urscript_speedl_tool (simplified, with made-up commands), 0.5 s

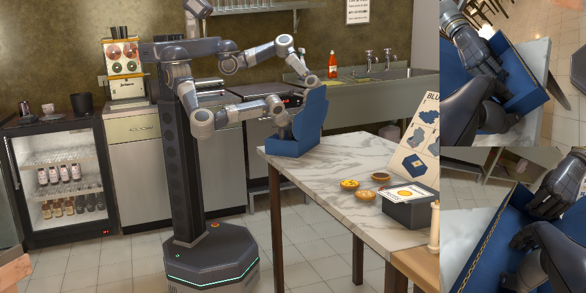R 255 498 1634, 1 100 0, 63 -1 78, 48, tips 15 16 123, 21 76 125, 4 82 125, -13 83 121, -27 85 109. L 342 475 1754, 4 100 3, 60 -5 80, 3, tips 15 -40 124, 21 -58 124, 5 -59 122, -13 -58 120, -27 -65 109. Base. Camera 1335, -2 28 96, 100 8 0

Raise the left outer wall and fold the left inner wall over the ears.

right: speedl(in_tool([-0.006, -0.010, -0.059, 0.00, 0.00, -0.02]), a=5)
right: rq_move(104)
right: set_thumb([0.000, -0.002, 0.002])
right: set_index([0.000, 0.003, 0.001])
right: set_middle([0.000, 0.000, 0.000])
right: set_ring([0.000, 0.000, 0.000])
right: set_little([0.000, 0.000, 0.000])
left: speedl(in_tool([0.000, -0.005, 0.000, -0.01, 0.01, -0.01]), a=5)
left: rq_move(255)
left: set_thumb([0.000, -0.001, -0.002])
left: set_index([0.001, -0.003, 0.003])
left: set_middle([0.000, 0.000, 0.000])
left: set_ring([0.000, 0.000, 0.000])
left: set_little([-0.001, 0.002, 0.000])
set_base([0.000, 0.000, 0.000])
